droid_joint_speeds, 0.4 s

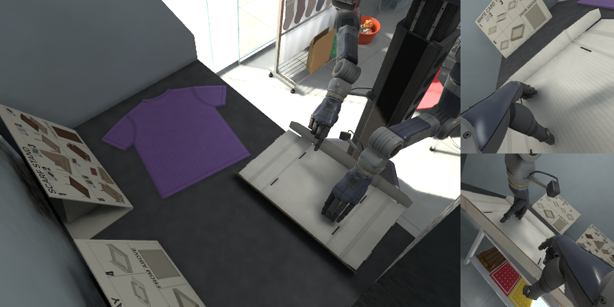R joints -18 -34 -24 120 -41 -36 34, 310 -17 800, 33 12 -94, 88 31 35, 57, tips 15 -1 124, 15 98 125, 6 44 75, -10 40 66, -21 39 59. L joints 1 -5 -9 110 -8 -67 11, 434 162 775, 2 0 -100, -100 -5 -2, 94, tips 18 6 125, 21 -103 125, 3 -102 125, -13 -105 121, -28 -104 103. Torso joints 559. Base. Camera 970 356 1738, -34 -47 -82, -77 64 -4

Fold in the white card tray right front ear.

[-0.49, -0.05, 0.79, 0.14, 0.90, 0.13, -0.59, 0.27, 0.003, -0.008, -0.002, 0.001, 0.005, -0.001, 0.000, 0.000, 0.000, 0.000, 0.000, 0.000, 0.000, 0.000, 0.000, 0.00, 0.00, 0.00, 0.00, 0.00, 0.00, 0.00, 0.00, 0.000, 0.000, 0.000, 0.000, 0.000, 0.000, 0.000, 0.000, 0.000, 0.000, 0.000, 0.000, 0.000, 0.000, 0.000, 0.000, 0.000, 0.000, 0.000]
